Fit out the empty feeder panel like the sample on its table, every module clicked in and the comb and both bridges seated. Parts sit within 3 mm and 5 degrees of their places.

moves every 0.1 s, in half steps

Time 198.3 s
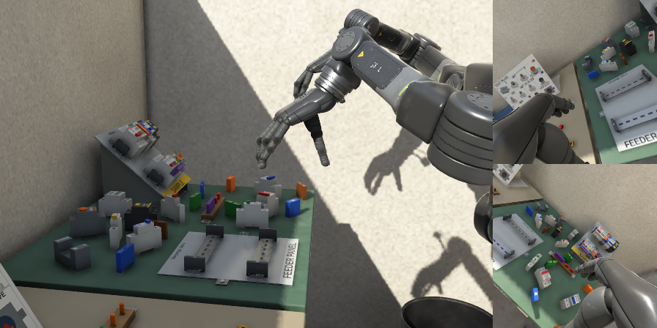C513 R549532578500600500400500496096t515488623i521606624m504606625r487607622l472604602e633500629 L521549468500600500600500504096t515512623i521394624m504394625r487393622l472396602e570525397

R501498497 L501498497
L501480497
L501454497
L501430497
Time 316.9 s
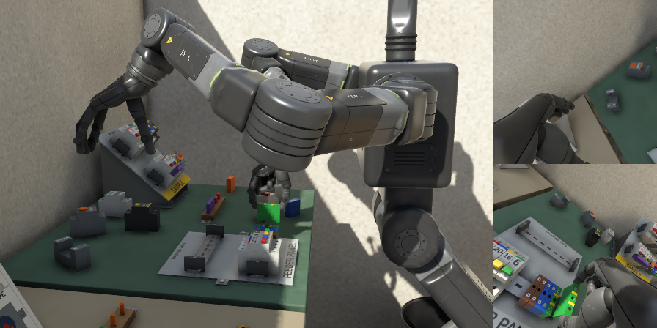C513 R513589522500600500401500516033t515514624i515577625m506545562r490543556l478542551e508506581 L442543464500600500599500484096t515512623i521394624m504394625r487393622l472396602e512522402

hold
R502496504500500500500
hold
R501498502
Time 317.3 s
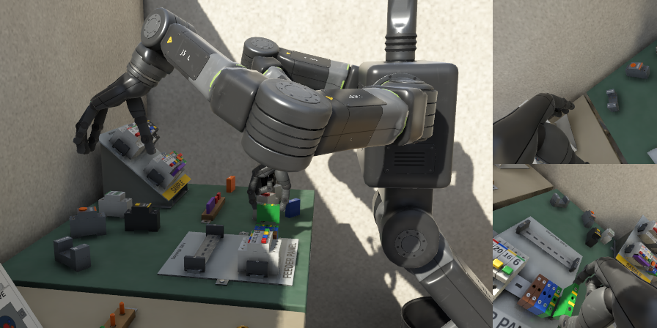C513 R513589522500600500401500516033t515514624i515577625m506545562r490543556l478542551e508505581 L442543464500600500599500484096t515512623i521394624m504394625r487393622l472396602e512522402

R501500502
R500504504498500501500
R501508506
R502512506
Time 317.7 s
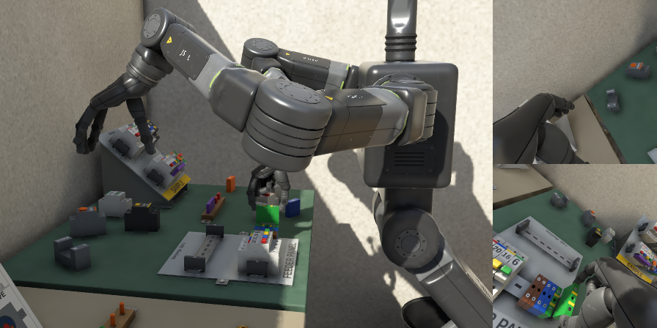C513 R512590522500600499401500516033t515514624i515577625m506545562r490543556l478542551e508506582 L442543464500600500599500484096t515512623i521394624m504394625r487393622l472396602e512522402

R503516501
R501518497
R500522496
R501528497e492544501
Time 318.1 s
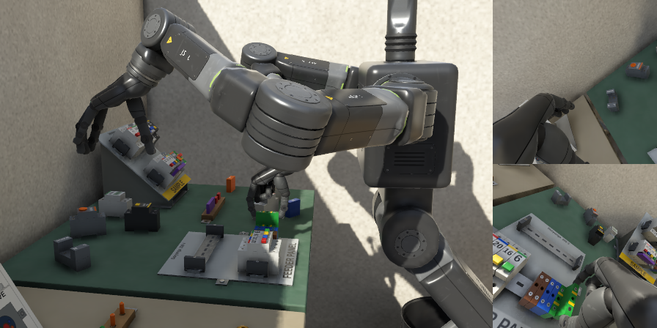C513 R512594522500600499401500516033t515514624i515577625m506545562r490543556l478542551e507510580 L442543464500600500599500484096t515512623i521394624m504394625r487393622l472396602e512522402

R503524501e493550509
hold
R501500502
hold
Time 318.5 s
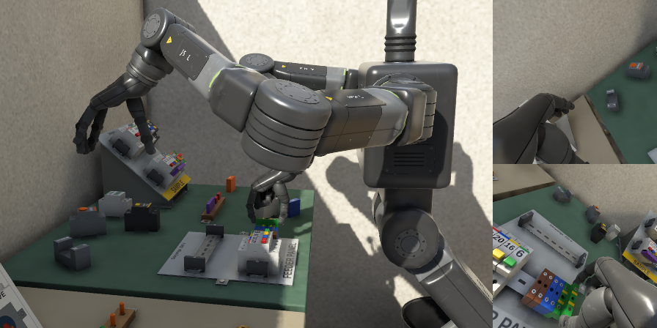C513 R512597522500600499401500516033t515514624i515577625m506545562r490543556l478542551e506516582 L442543464500600500599500484096t515512623i521394624m504394625r487393622l472396602e512522402

hold
R504502500498502501500
R505508502
R505510502498502501500
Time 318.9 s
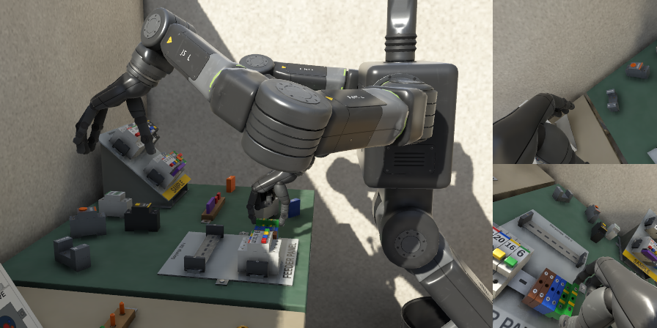C513 R512598521499600499401500517033t515514624i515577625m506545562r490543556l478542551e506517581 L442543464500600500599500484096t515512623i521394624m504394625r487393622l472396602e512522402

R503510501
R503512501
R503514501t502515498e499524503
Re500522504
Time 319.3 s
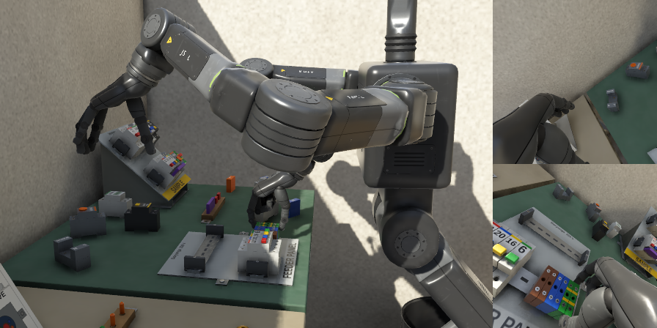C513 R512601521499600498402499518033t515514624i515577625m506545562r490543556l478542551e506520581 L442543464500600500599500484096t515512623i521394624m504394625r487393622l472396602e512522402

hold
hold
hold
R501502502500498500500t501511499i501488498
R501498502500496500500t500504500i500496500
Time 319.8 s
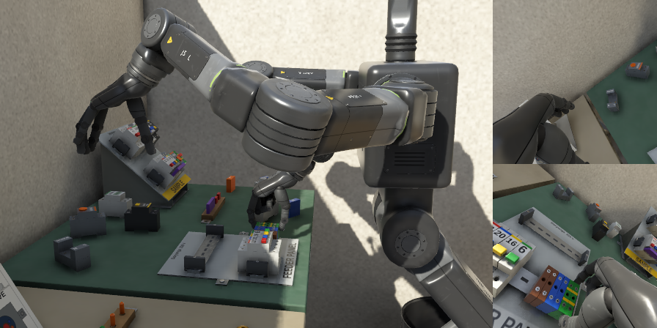C513 R512601521499600498401499517033t515514624i515577625m506545562r490543556l478542551e506521582 L442543464500600500599500484096t515512623i521394624m504394625r487393622l472396602e512522402

Rt500499500i500501500
Rt500499500i500502500
Rt500499500i500502500
R503496501t500498500i500502500
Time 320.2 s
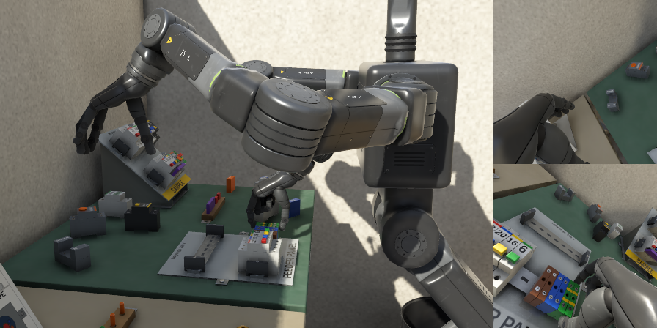C513 R512601521499600498401499516036t515511624i515580625m506545562r490543556l478542551e506521582 L442543464500600500599500484096t515512623i521394624m504394625r487393622l472396602e512522402

R503478501t500496500i500505500m500499502r500499501l500499501
R505460502t500497500m500499506r500499502l500500503
R522464500502500499500t500499500r500498506l500499504
R537480495m500500506r500499504l501498506
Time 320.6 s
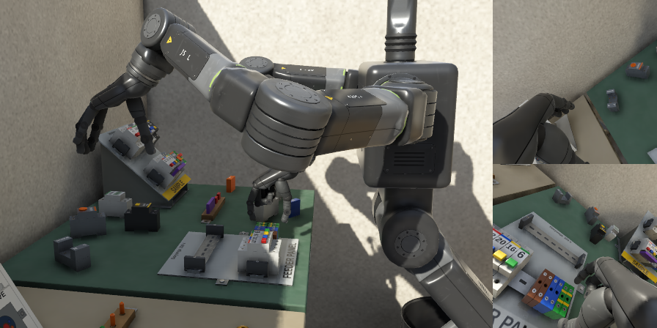C513 R514595521499600499401499516041t515508624i515584625m506544567r490542558l478542554e506518583 L442543464500600500599500484096t515512623i521394624m504394625r487393622l472396602e512522402

R546492491502500499500m500500506r500497504
R543498493502500499500r500498503l500500502
R529506496m500500503r500499503l500500502e497534484
R513516501e499542498
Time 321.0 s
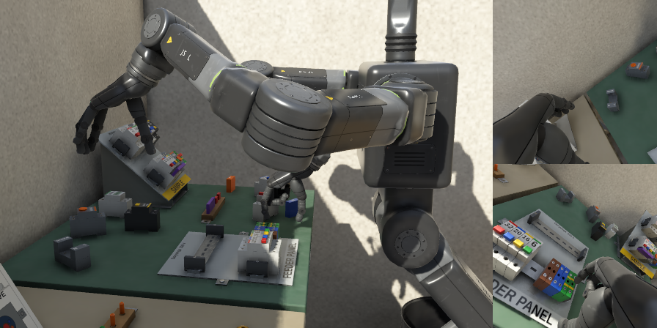C513 R522595520500600500401500516040t515509624i515584625m506544573r490539563l478540558e505522577 L442543464500600500599500484096t515512623i521394624m504394625r487393622l472396602e512522402

R503522503r500501503l501499502e500540504
R501524502r500501501e501534502
R503528501r500501501e502538504
R503536503e503542507
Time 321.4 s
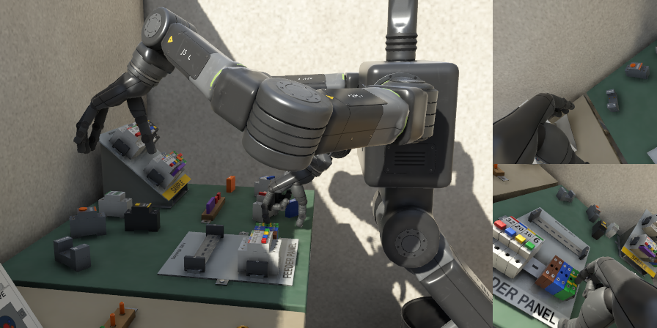C513 R522598520497600500401497516040t515509624i513583624m506544574r490540565l479539560e505529577 L442542464500600500599500484096t515512623i521394624m504394625r487393622l472396602e512522402

R503534503i502501501
Ri503501502
hold
Ri504501502
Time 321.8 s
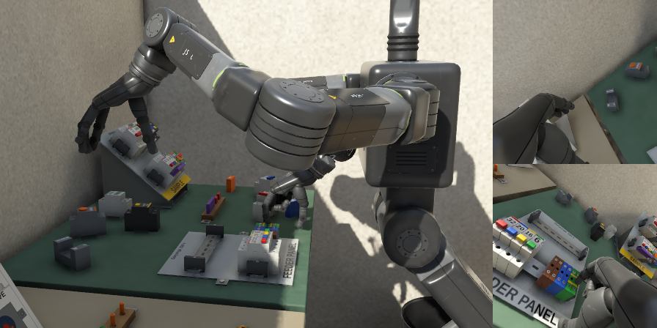C513 R522598519494600500401494516040t515509624i513584624m506544574r490540566l479539560e505531577 L443542464500600500599500484096t515512623i521394624m504394625r487393622l472396602e512522402

Ri504501502
R500526504t500501500i505500502
R500514504
R499500503i505500502
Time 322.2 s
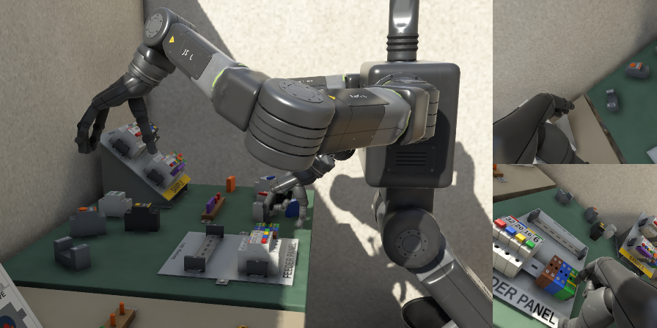C513 R522598520496600501401495516039t515509624i515583625m506544574r490540566l479539560e505531577 L442543464500600500599500484096t515512623i521394624m504394625r487393622l472396602e512522402

R500486500
R500480500
R500480500i500501500
R503488501i497500499
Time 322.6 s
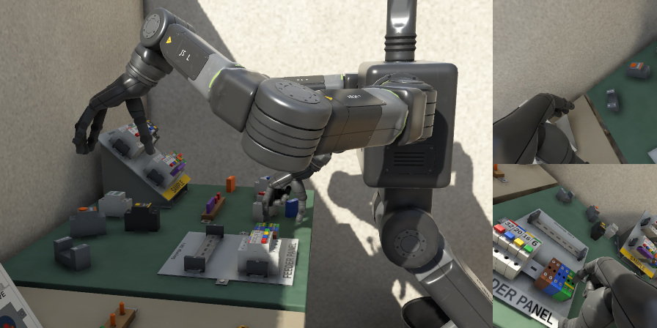C513 R522595520499600500401499516039t515510624i518584626m506544574r490540566l479539560e505529579 L442543464500600500599500484096t515512623i521394624m504394625r487393622l472396602e512522402

hold
R503496503i498500499
hold
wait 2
Rt500498501i501503501m499499505
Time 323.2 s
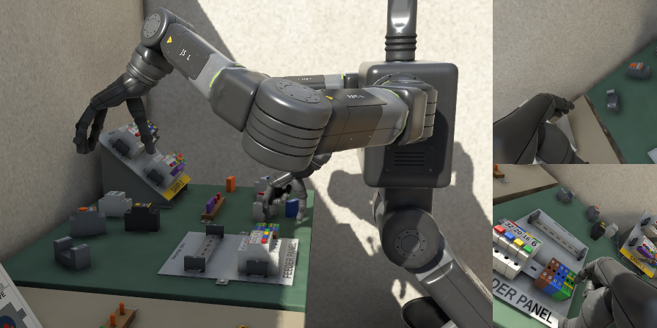C513 R522594520500600500401500516039t515510624i515584625m506544574r490540566l479539560e506528580 L442543464500600500599500484096t515512623i521394624m504394625r487393622l472396602e512522402

Rt500491501i503511501m499503522
Rt500484500i505514501m498525543
Rt500482498i506517498m500549543
Rt500487498i506511498m501557526
